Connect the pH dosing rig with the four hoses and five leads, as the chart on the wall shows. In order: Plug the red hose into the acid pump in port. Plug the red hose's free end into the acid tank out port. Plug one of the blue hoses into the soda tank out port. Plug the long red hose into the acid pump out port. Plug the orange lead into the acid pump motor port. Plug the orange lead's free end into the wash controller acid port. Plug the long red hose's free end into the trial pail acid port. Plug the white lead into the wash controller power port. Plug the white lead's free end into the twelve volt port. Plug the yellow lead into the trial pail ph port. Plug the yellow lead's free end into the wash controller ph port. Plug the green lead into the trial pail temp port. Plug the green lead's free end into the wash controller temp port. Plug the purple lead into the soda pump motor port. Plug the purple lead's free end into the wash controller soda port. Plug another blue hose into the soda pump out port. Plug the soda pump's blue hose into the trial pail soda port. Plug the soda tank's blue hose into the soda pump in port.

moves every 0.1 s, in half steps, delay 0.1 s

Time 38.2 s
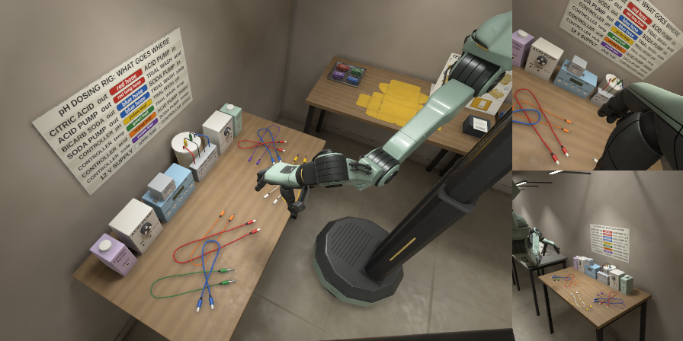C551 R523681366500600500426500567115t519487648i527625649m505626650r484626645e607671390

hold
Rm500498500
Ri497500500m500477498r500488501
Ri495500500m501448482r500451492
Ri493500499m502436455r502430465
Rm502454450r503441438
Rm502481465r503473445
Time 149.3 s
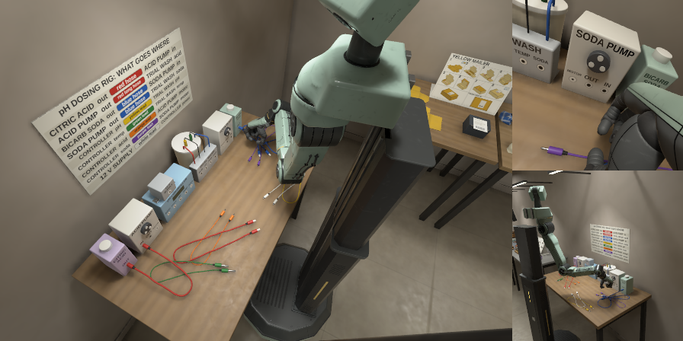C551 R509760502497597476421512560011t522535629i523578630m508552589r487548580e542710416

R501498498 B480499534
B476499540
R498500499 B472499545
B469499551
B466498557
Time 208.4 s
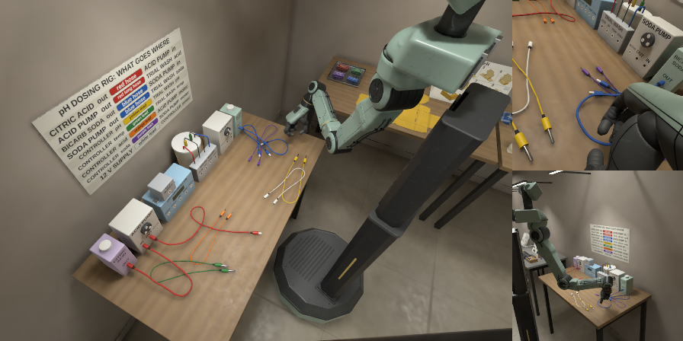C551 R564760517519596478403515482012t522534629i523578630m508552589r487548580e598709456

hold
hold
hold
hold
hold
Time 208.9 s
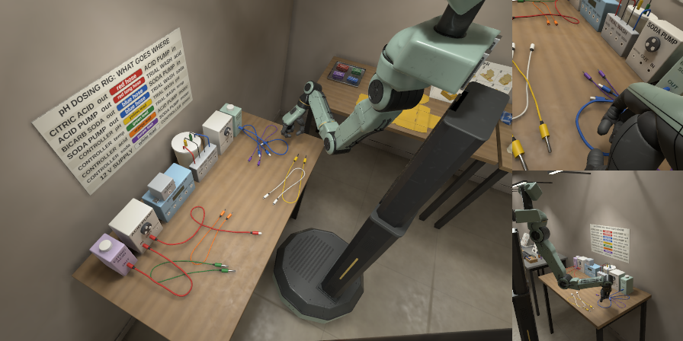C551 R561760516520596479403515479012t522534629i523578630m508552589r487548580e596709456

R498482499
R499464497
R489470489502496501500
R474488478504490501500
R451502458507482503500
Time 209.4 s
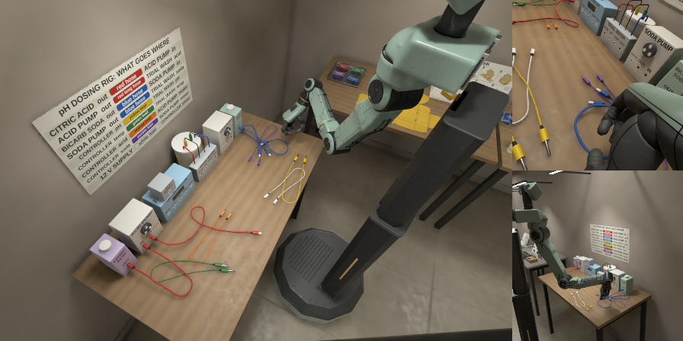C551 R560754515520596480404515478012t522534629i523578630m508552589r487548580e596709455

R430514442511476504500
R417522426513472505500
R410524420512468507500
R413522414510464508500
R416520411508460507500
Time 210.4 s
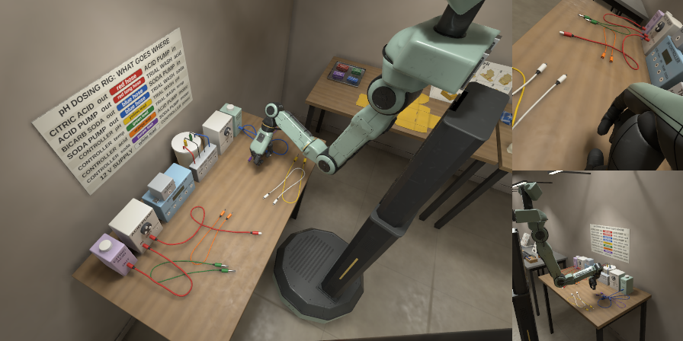C551 R519762472515599508436515425012t522534629i523578630m508552589r487548580e586714434

R434494392498446499500
R434494392498446499500
R434496392498446499500
R434496392500448500500
R434496392500448500500
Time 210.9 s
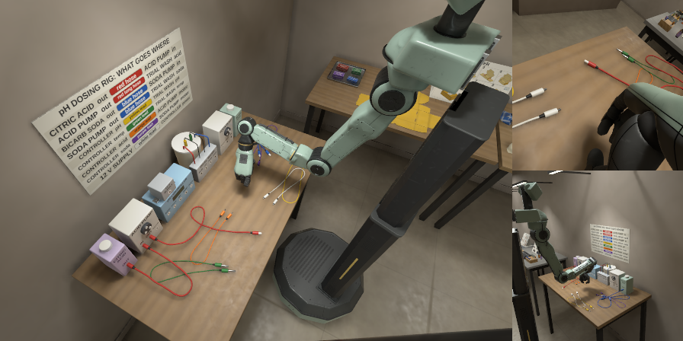C551 R501761443510598515482517403012t522534629i523578630m508552589r487548580e573711430

R431496393500448500500
R430496395500450500500
R432498396500452500500
R435500399500454500500
R445502418500462500500
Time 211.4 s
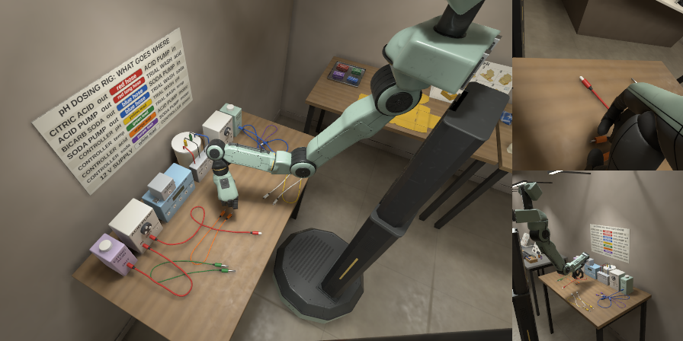C551 R482760413503598520530519407012t522534629i523578630m508552589r487548580e552702421

R461504439500472500500
R477510466499484502500
R490514486499492502500
R499512497
R500504500
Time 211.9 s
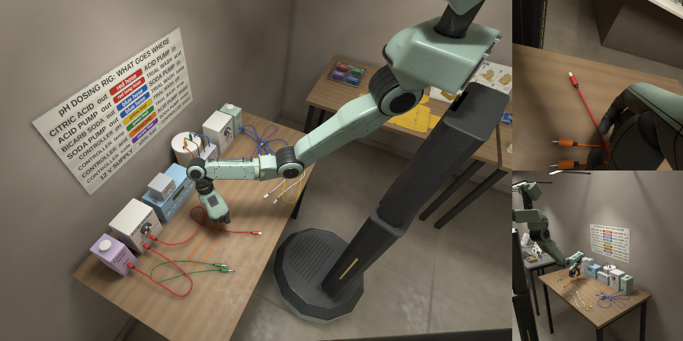C551 R472763398498598522551520417012t522534629i523578630m508552589r487548580e539693413

hold
hold
R507508503499488497500
R517518506498476495500
R524528511497464490500
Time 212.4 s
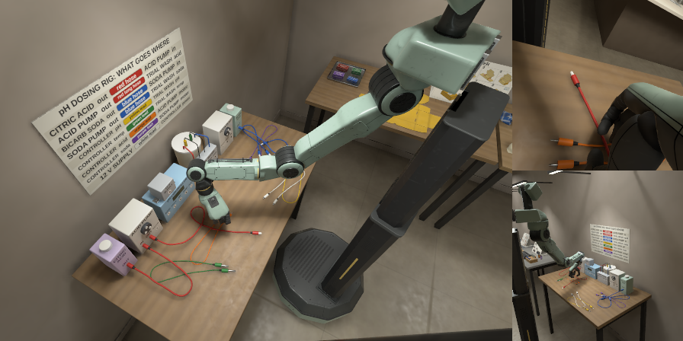C551 R473764399498598521555519418012t522534629i523578630m508552589r487548580e538693413

R527534512500456489500
R524532509502462490500
R517526506500474494500
R507524503499488497500
R504526501
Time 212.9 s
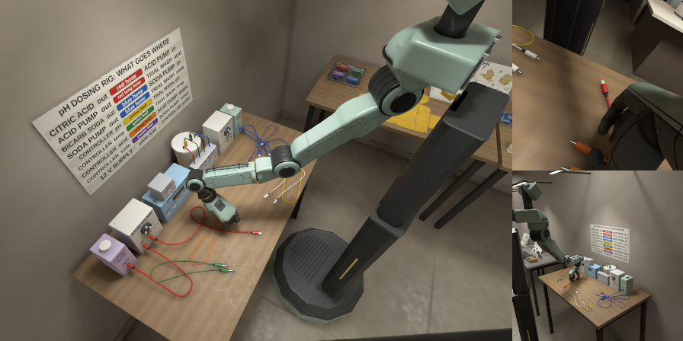C551 R479772401499598519580513441012t522534629i523578630m508552589r487548580e534689411

R500528500
R500530500
R503520497
R507506494
R515504489
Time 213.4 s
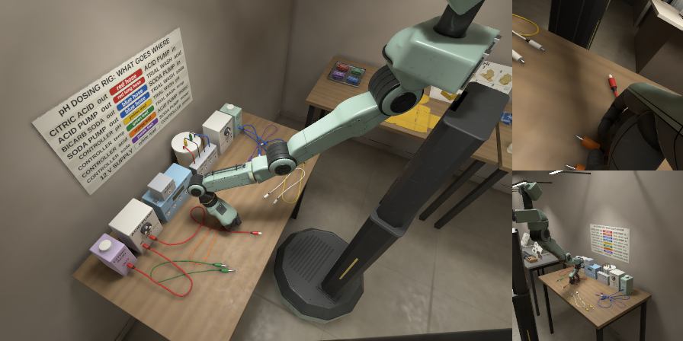C551 R480780401499598519580512442012t522534629i523578630m508552589r487548580e531686410

R518506487
R514506492
hold
Rt501501500
hold
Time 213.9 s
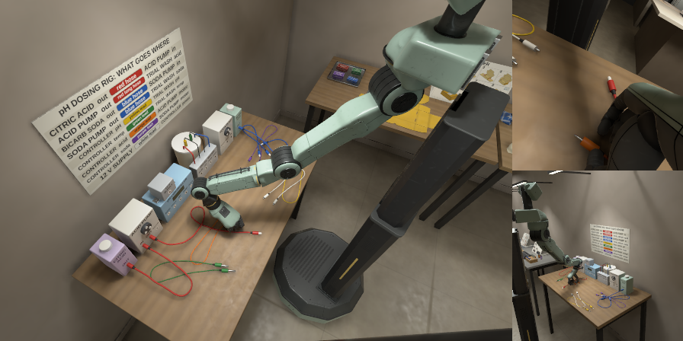C551 R483781399499598519580512442012t522534629i523578630m508552589r487548580e535689410

Rt501500500i500499501
R500502500499500497500t500499500i501496501
R499502502498500495500i501495500
R499504504496500494500i501495500
R497506503494500493500i500495500
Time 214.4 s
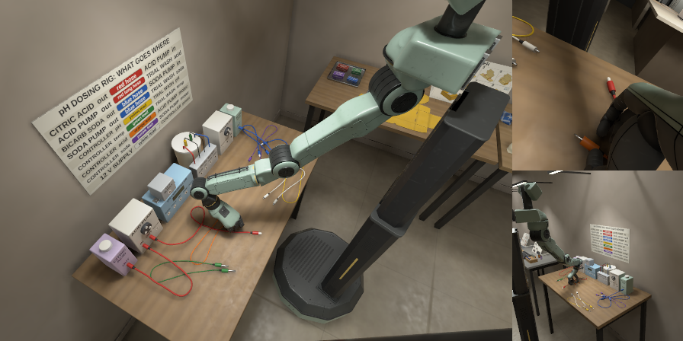C551 R483781399502598518581509441011t522533629i524574630m508552589r487548580e531685410

R499504502496500494500i500495500
R506504502496500494500t499500500i500495500e451442501
Ri500495500e465456502
R507504503i501495500
Ri500498500
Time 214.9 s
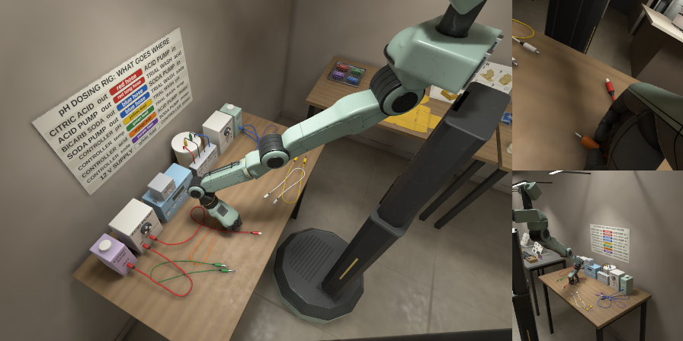C551 R482781399504599516581506441007t523534628i525567631m508552589r487548580e522675410

Rt499504499i501497498m500500499r500500499e491494501
Rt499509498i501493496m500500496r500500496
Rt500513495i502489493
Rt501510497i502491495m500500496r500500496
Rm500500496r500500497
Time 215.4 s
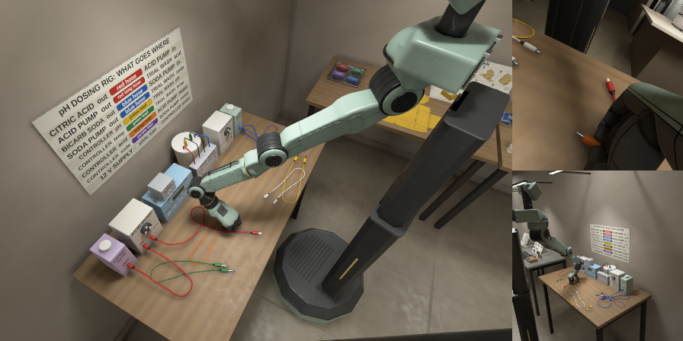C551 R483781399505599515581505441001t523538627i525563629m508552586r487548577e521673410

Rt501510496i502490494m500500496r500500497
R504498500t501509496i501491494m500500496r500501497e511522500
R500492500t501507497i501491495m500500496r500501497e532548501
R500486500i501492495m500500496r500501497e542556503
R502482501t500505498i498493496m500500497r500501497e532540501
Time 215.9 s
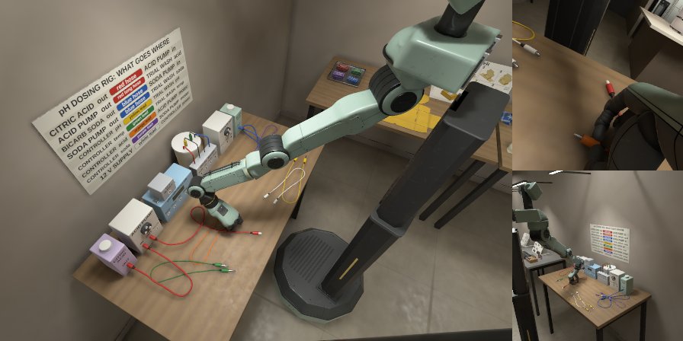C551 R483780399506599515581504441000t523539628i528564630m508553580r487549572e524678410

R503482499t501506497i499492495m500501498r500501497e521524501
R501478498501508498500t501503498i499495496m500501498r500501498e519522505
R497474497501518498500t501500500i500497498m500501498r500502498e522524508
R494472493500540500500m500501499r500501499e530530518
R489470489502562501500e540536524
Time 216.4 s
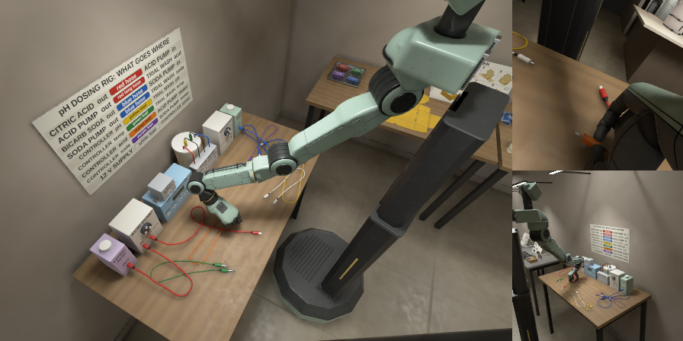C551 R483774398508599514574504433001t523539628i525564630m508554575r486552567e534689413

R488470487502574501500t500502499
R488470487500580500500t500503498i501496497
R488474487500582500500t500504498i501495497
R488480487500582500500t500505497i501494496
R489484485500582500500t500506497i501493496
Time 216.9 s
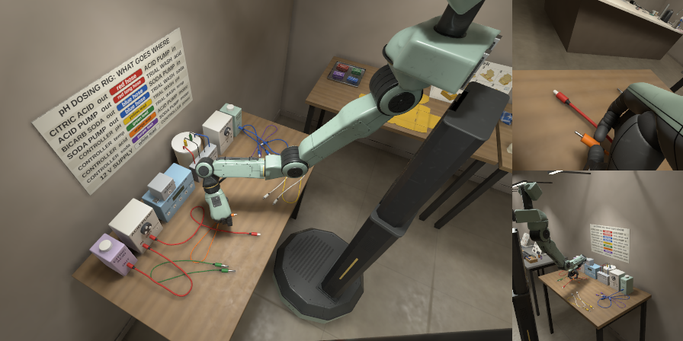C551 R480766395515599508518506402001t523539628i525564630m508554575r487552567e546699418

R489486485501582498500
R489490485501580498500t501509497i502490496
R490494486500578500500i502490495
R490496486500576500500
R492498486502572501500
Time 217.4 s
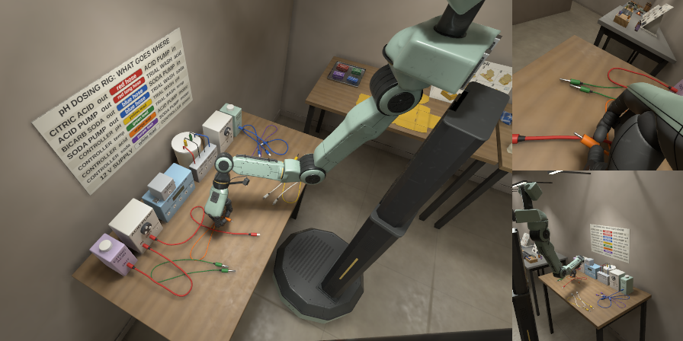C551 R477763390518598494438507422001t523538629i526563631m508554575r487552567e569711417

R492498486502568501500
R492500486500564500500
R492502488500560500500
R493502489501560498500
R494500487501558498500
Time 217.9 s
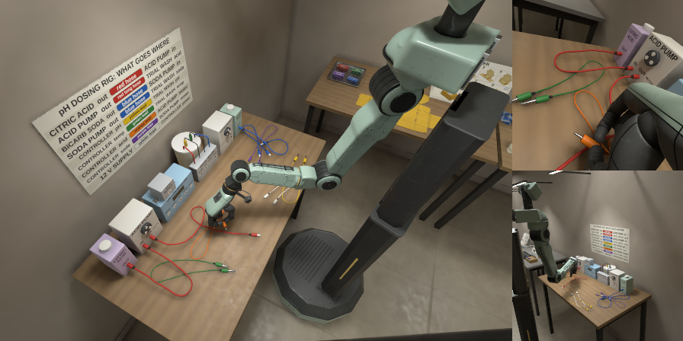C551 R475762386513598485406508467001t523538629i525563631m508554575r487552567e579714415

R494500487500558500500
R494500487500558500500
R494500487500558500500
R494498487500556500500
R495500485501556498500
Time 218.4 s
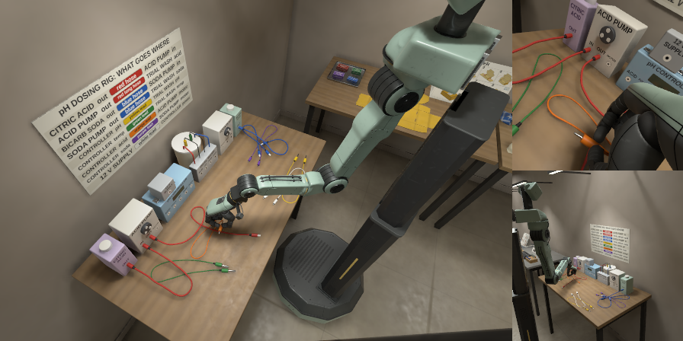C551 R473762383504598480403509523001t523538629i525563631m508554575r487552567e584715411

R493500485499560497500
R493498485498562499500
R491496484500564500500
R492498482499568497500
R492498482499570497500
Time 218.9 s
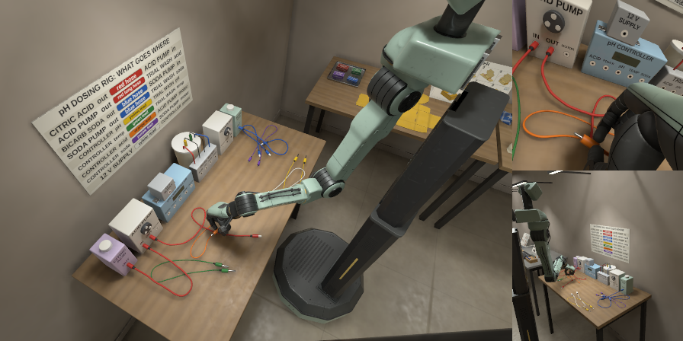C551 R470761379493598480431510572001t523538629i525563631m508554575r487552567e577713405

R492498482499566497500
R493498485498558499500
R495496490500540500500
R498498495501516498500
Rt501508497i502492495
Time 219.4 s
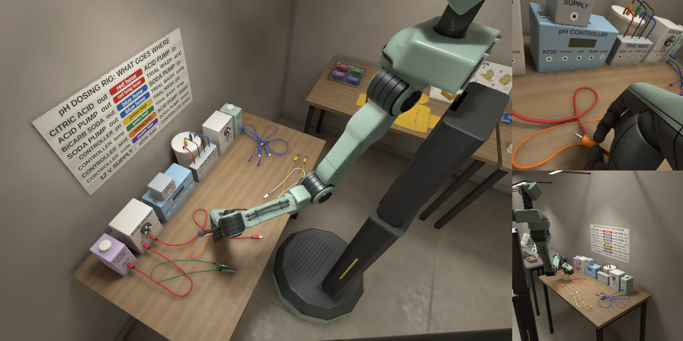C551 R468761374483597486480511597001t523538629i525563631m508554575r487552567e564706394

R501500503t501505498i501494497
Rt500504498i500495497
Rm500500501r500500501 B503500502
B513500506
B526500513
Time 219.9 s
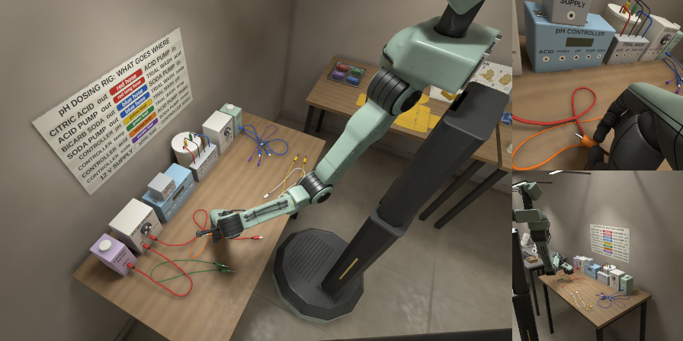C551 R468761374483598486481511598001t523538629i525563631m508554576r487551567e563706394

B538501519
B546501523
B550501523
B550501523
B545501521
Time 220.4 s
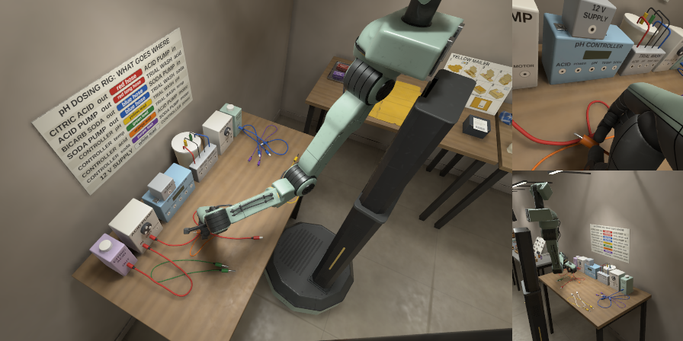C551 R454761378484598485475511596001t523538629i525563631m508554576r486552568e548706404

R503498497 B535501517
R503498499 B523500511
B510500504
hold
hold
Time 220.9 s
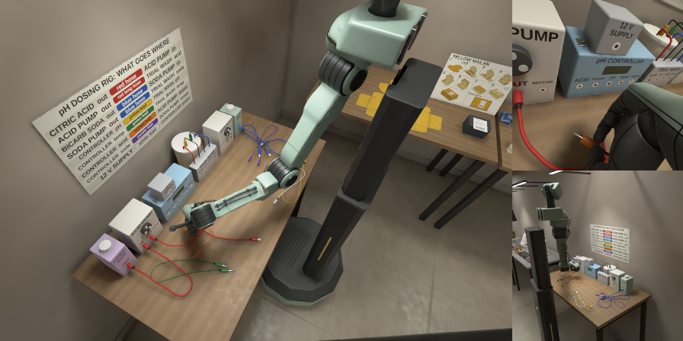C551 R442761380486598484469511594001t523538629i525563631m508554576r487552568e535706411

hold
hold
hold
R495502502494512500500
R493504502487528500500
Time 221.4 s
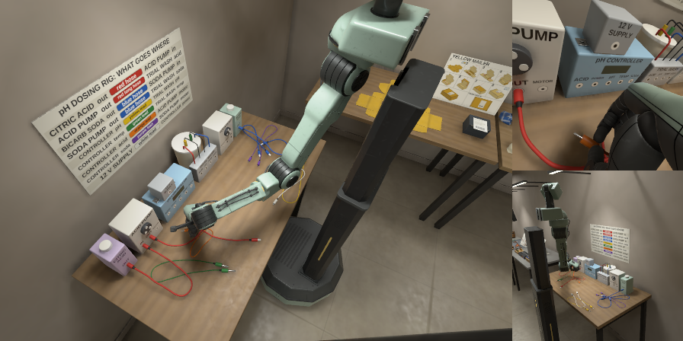C551 R443761379485598484469511594001t523538629i525563631m508554576r486552568e535706411

R486506503481544499500
R479508505476558502500
R476510508473566505500t501505498i501494496
R478512509472566507500t501506498i501493496
R479514509478554507500t501507497i502492495
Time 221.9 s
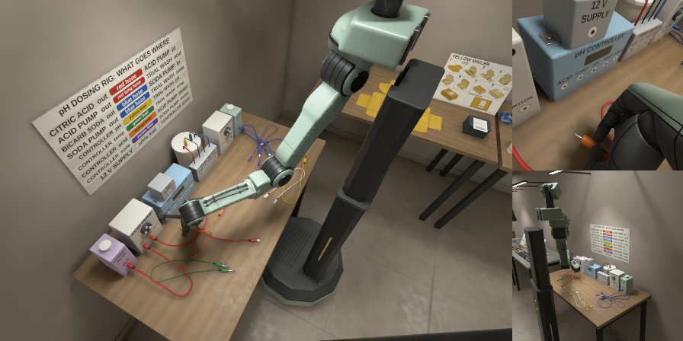C551 R438763380474593474513530595001t523538629i525563631m508554576r487552568e527701410

R484518509485538507500t501508497
R483524506492520505500t501509496i502491494r500500499
R484528509m500500499
R489520507500502500500t501508497
Rt501507497i501492495
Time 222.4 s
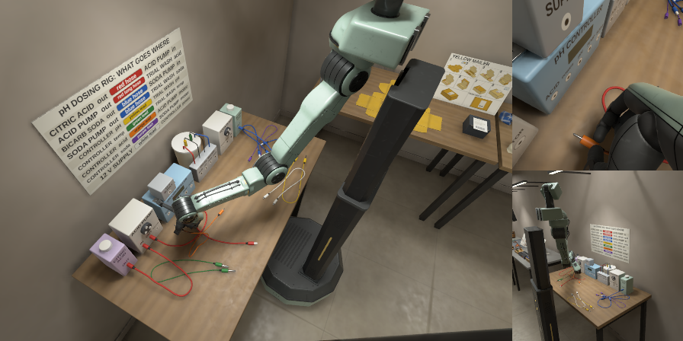C551 R432769382461588473539543582001t523538629i525563631m508554576r487552567e522699410

Ri501493496
Rt500504499i501495497
Rm500500501r500500501
hold
R497500501
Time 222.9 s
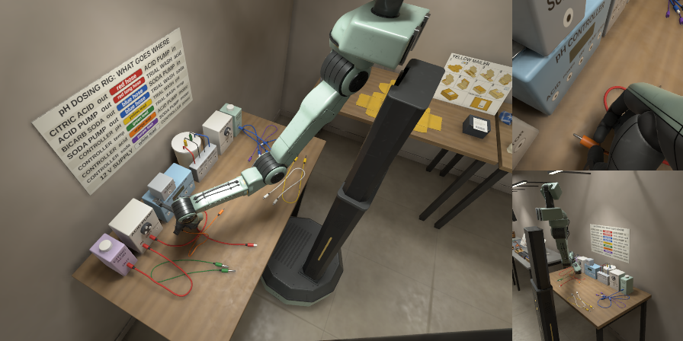C551 R432770382460588473539543582001t523538629i525563631m508554576r487552568e522699410

R484498509498498495500
R470498517495496490500
R463498520495496490500t501505498
R463498520495498490500t501504498
R470498519t500505498i501494496
